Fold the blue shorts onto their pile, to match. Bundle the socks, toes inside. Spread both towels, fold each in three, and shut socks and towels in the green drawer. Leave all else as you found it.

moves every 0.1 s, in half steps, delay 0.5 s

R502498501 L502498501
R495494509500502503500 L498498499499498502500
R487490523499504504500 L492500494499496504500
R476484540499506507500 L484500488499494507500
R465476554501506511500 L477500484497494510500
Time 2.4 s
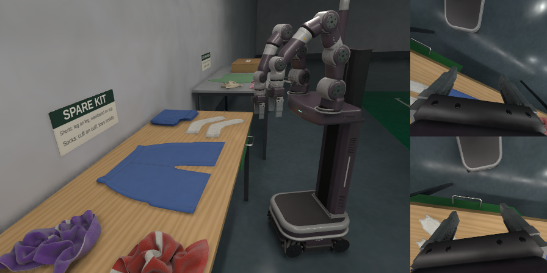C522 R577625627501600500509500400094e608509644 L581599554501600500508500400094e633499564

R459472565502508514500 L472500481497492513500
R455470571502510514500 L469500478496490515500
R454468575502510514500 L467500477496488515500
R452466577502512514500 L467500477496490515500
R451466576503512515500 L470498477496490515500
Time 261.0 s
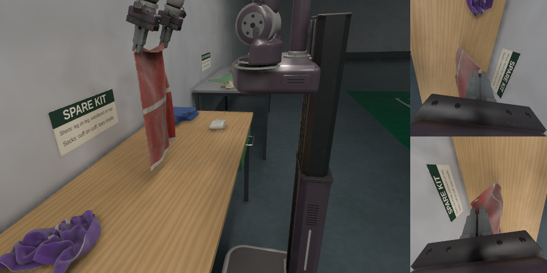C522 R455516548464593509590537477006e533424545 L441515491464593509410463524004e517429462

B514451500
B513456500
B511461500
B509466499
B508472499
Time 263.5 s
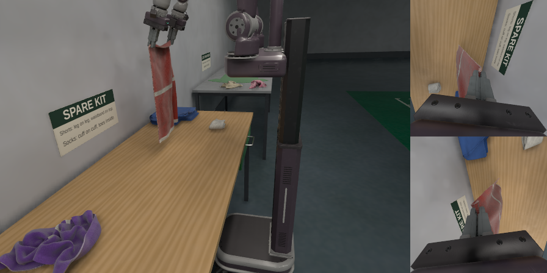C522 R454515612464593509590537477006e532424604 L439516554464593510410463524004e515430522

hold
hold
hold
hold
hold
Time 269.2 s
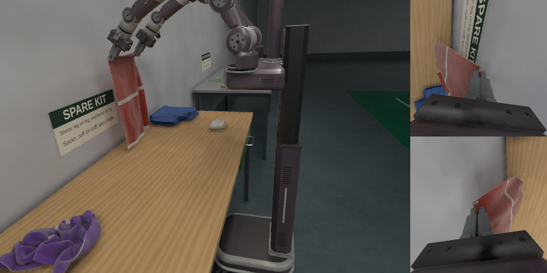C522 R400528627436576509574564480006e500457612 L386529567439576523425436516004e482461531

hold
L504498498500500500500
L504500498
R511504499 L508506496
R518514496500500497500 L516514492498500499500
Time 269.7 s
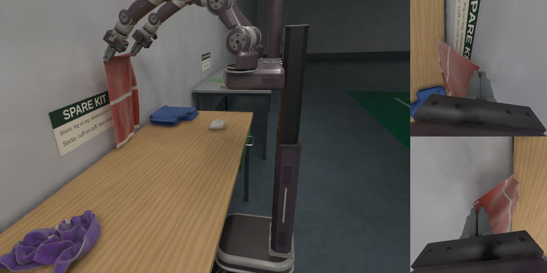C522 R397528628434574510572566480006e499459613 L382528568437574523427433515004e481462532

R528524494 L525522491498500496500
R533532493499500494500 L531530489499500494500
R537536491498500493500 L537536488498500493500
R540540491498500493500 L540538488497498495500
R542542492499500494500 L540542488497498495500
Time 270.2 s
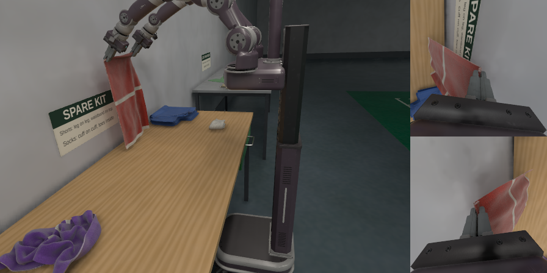C522 R398529628434575510572566479006e499458613 L383530568437574523427434515004e481462532

R542542492499500494500 L541540489498500493500
R543540490498500493500 L543542488498500493500
R543540490498500493500 L543540488499500494500
R543540490499500494500 L543540488499500494500
R544542489501500493500 L543540488498500493500
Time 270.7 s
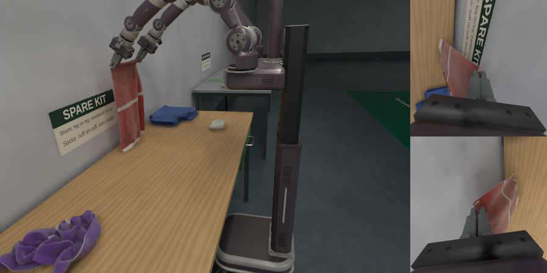C522 R406539626438578509575562479006e501457612 L391539566441578522424438516004e484461531

R543542490499500492500 L543542488498500493500
R543542490498500493500 L541542486498500493500
R543540490499500494500 L543542488498500493500
R543540490499500494500 L543540488497500495500
R544540489499500494500 L544540486497500495500
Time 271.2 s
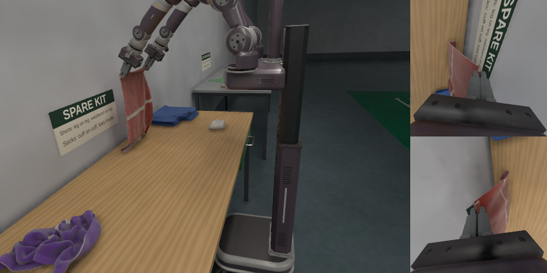C522 R416550623442581508578558479006e501457611 L401550563445581521420442517004e486462531

R544542489498500493500 L543540488498500493500
R543542490 L543542488498500493500
R543542490499500494500 L543542488498500493500
R541540489499500494500e497508498 L543542488e489506507
R544540489498500493500e493514499 L543540488499500494500e488508506
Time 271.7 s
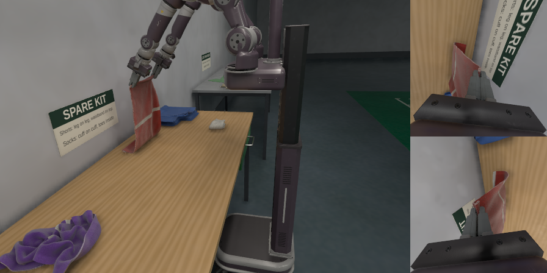C522 R426561621446584507581554478006e500459611 L412561561450584520418446518004e487463531

R543542490 L543540488498500493500e491512505
R544542489499500494500 L544542486498500493500
R544542489499500494500 L544542486
R543542490499500494500 L543540488498500496500
R543540490498500496500 L543540488498500493500
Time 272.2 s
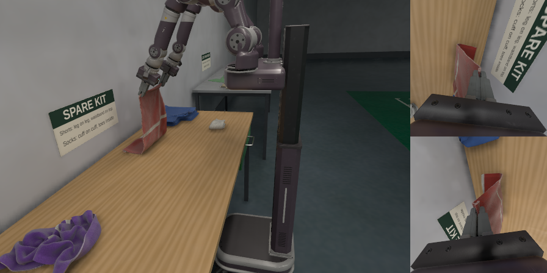C522 R437573618450586506584550478006e499463611 L422573558453586519415450519004e485465532

R544540489498500496500 L543542488
R543540490498500496500 L544542489498500496500
R543540490498500496500 L544540489498500496500
R543542490499500494500 L543540488499500494500
R544542489 L543542488499500494500
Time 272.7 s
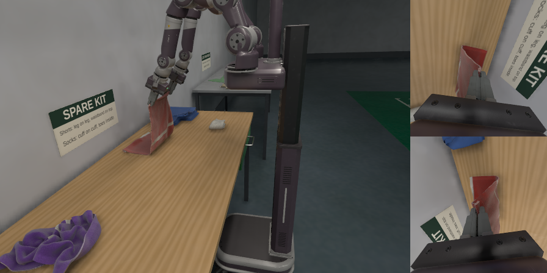C522 R447584616454589505586546477006e495468610 L432584555457588518414454520004e484470533

R544540489498500496500 L543540488499500494500
R544540489498500496500 L543540488497500495500
R543540490499500494500 L543540488497500495500
R543540490499500494500 L543540488499500494500
R543540490499500494500 L544542489499500494500
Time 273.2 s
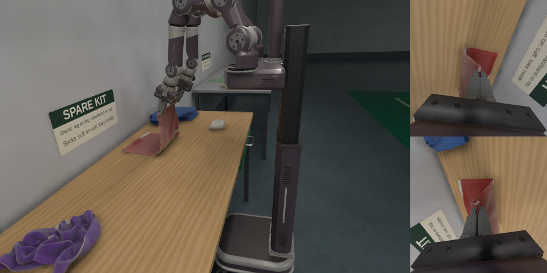C522 R457595613457590504588543477006e492476610 L442595553460590518412457520004e482477535

R543542490498500496500 L543542488499500494500
R544542489498500496500 L543540488498500493500
R543540490499500494500 L543540488
R543540490499500494500 L544540489498500496500
R543540490498500496500 L543540490499500494500
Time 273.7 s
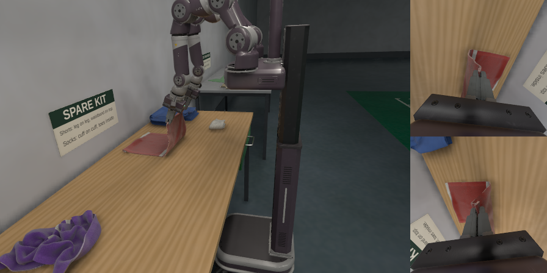C522 R467606611461592503589539477006e489486609 L453606550464592517410461521004e481485537

R543540490498500496500 L543542488498500493500
R543540490499500494500 L543542488
R543540490499500494500 L543540488498500496500
R541540489498500496500 L541540489499500494500
R541538489498500496500 L540538488498500493500
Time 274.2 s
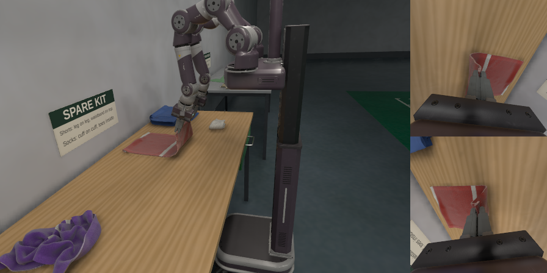C522 R477618608465593502591535476006e487497608 L463617548468593516409465521004e480495539

R537534491 L537534488
R531528493500500497500 L532528492498500496500
R527520495 L525520494
R517510498500500497500 L517510495500500497500
hold
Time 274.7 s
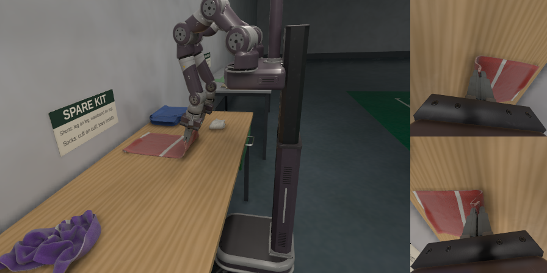C522 R487629606468595500592531476006e487510606 L473629545472595515407469522004e480507541

hold
hold
hold
hold
B499500500
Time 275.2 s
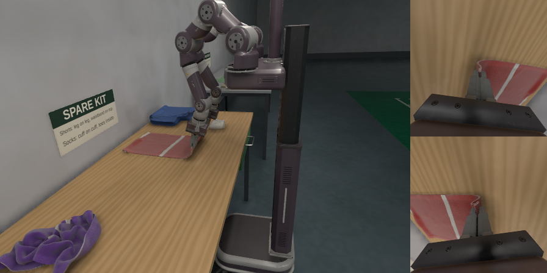C522 R493635604470595500593529476006e487516605 L479634544474595515407471522004e481512542

B490500500
B475500501
R510496497 B460500501
B450499502
B446499502
L504498498 B448500502
B457500501
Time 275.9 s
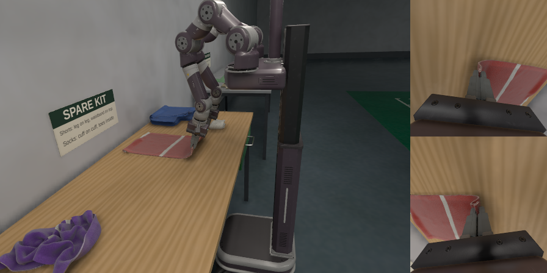C522 R496636604471596500593528476006e492516603 L482635543475596515407472522004e486512541

B471500501
B487500500
hold
hold
hold
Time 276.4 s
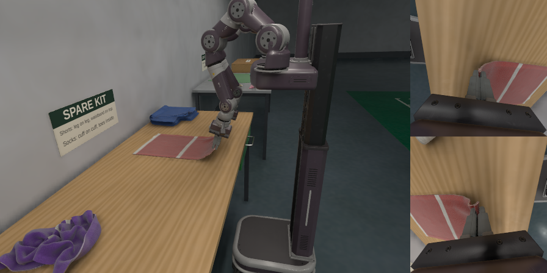C522 R524635596469595500593530477006e517516596 L510634535473595515407470521004e512512534

hold
hold
hold
hold
hold
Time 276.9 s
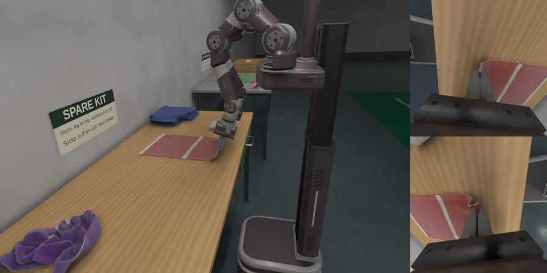C522 R525635596470596500593529477006e520516596 L511635535474596515407472521004e515512533

hold
R503498500 L503498500502500501500
hold
hold
hold
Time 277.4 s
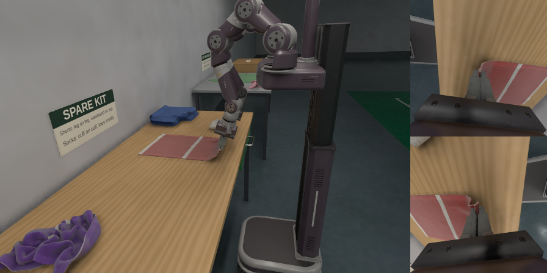C522 R526635595470595500593529477006e520516596 L512635535474595515407471521004e515512533

R506504499 L504504498497500498500
R508508499500500497500 L507510498
R512514497499500494500 L511514496497500495500
R515518497501500493500 L514518495496500492500
R517520498499502492500 L514522495496500492500
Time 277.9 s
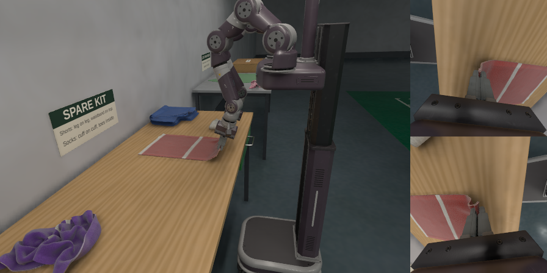C522 R526635595470595500593529477006e520516596 L512634535473595516407470521004e515512533

R520522498500502490500 L514524495495500491500
R518522496500500490500 L514524495493500489500
R518524496500500487500 L517526495493500489500
R514524498500500484500 L515524497493500487500
R513522500500500484500 L512522497493500487500
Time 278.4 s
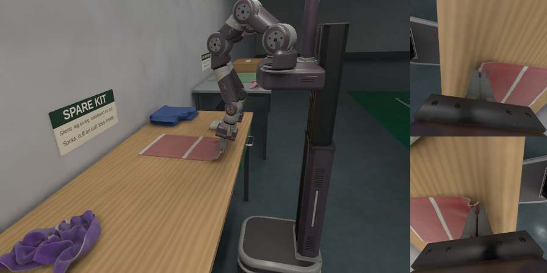C522 R529639595475597500594524476006e520519595 L515639534478597513406476522004e515516534

R511516499500500487500 L508518496493500489500
R510512497501500493500 L507512498496500492500
R506506499501500496500
R503500500 L504500498498500499500
L501498498498500499500
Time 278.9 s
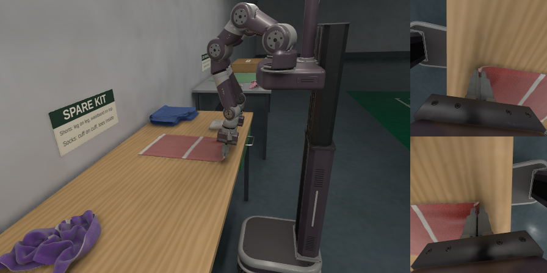C522 R533646594487599499596512476006e520523594 L518646534488599507404487523004e514521536

hold
hold
R506500499500500500505 L504500498498500499510
R508500499501500498516 L508500496498500496519
R510498497500500497500 L510498497
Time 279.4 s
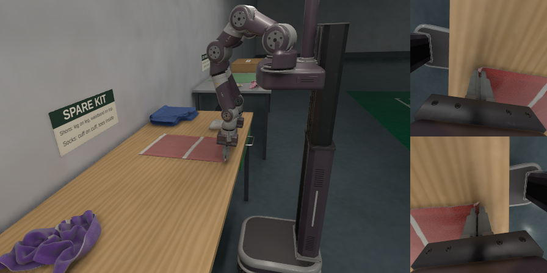C522 R534648594491600500597509476006e520524593 L519648533492600505403491524004e514522536

R510498497498500499511 L510498497498500499511
R508498499 L510500497498502499500
R508498499501500498500 L510500497
hold
hold
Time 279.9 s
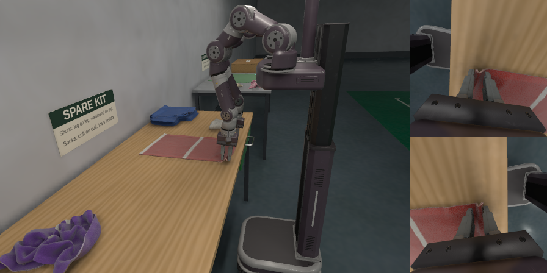C522 R535648594492600500597507476022e520525593 L520648533494600504403493524023e514522536

hold
R503484500500500497504 L501484498500498497504
R503468500499500494511 L501468498498498496511
R502454501501500493500 L501452498495500493500
R500442503499500492500 L498442499496500492500
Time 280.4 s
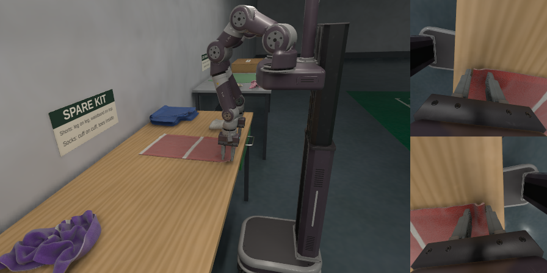C522 R536648593493600500597507476033e520525593 L521648532494600503403494525034e514522537

R488436506 L486436502498500493500
R475436509501500496500 L473434505
R466436511 L467436507498500499500
R460436512 L461436508
R460436512 L460436509
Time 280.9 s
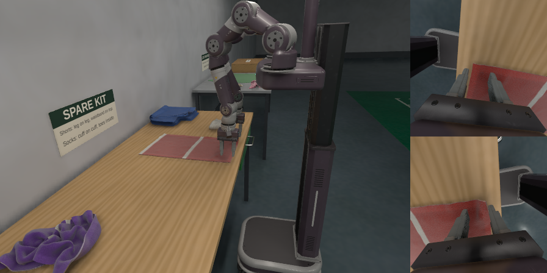C522 R536639594498600499597502476044e519515594 L521639532499600501403498524045e513512536

R460436512 L460436509
R461436510 L461436508
R461436510 L461436508
R461440510 L463440509
R467446510 L465446508
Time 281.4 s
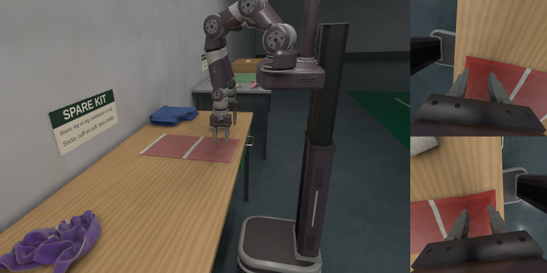C522 R527621596500600500597500476044e519495597 L511621534500600500403500524045e512494533

R474456507 L472456506
R481468505 L482468504
R490482503 L492484501
Re481492505 L497494500e458488521
Re479498504 Le435488531
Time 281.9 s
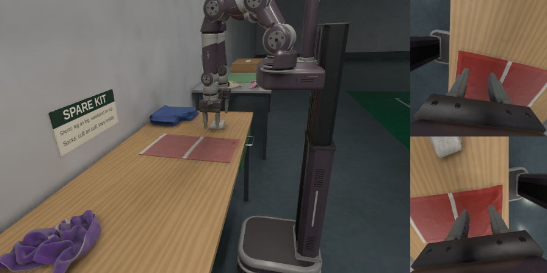C522 R517605599500600500597500476044e523479599 L501605536500600500403500524045e513479530

R500500500 Le462496519
Le476498511
Le477496510
Le477496510
Le477498510
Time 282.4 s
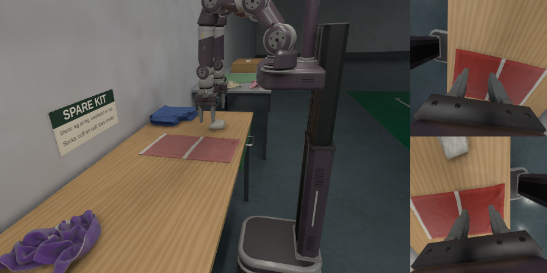C522 R514601600500600500597500476044e523475600 L498601537500600500403500524045e509475532

Le477498510
Le477498510
Le477496510
Le477496510
Le477496510
